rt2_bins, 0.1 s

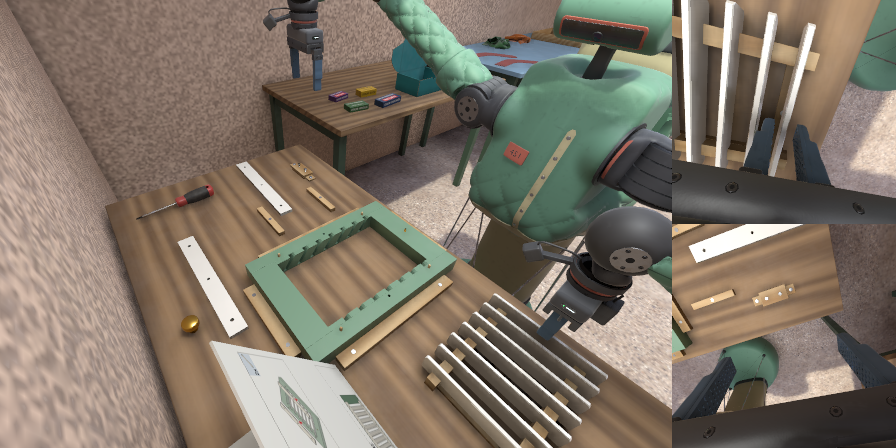R 581 -459 274, 0 0 -100, 0 -100 0, 110. L 517 295 59, -1 1 -100, -100 -9 0, 22. Camera 990 320 532, -42 -62 -67, -84 54 3

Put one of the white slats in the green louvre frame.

0 128 128 128 128 128 128 0 128 128 126 128 128 128 205
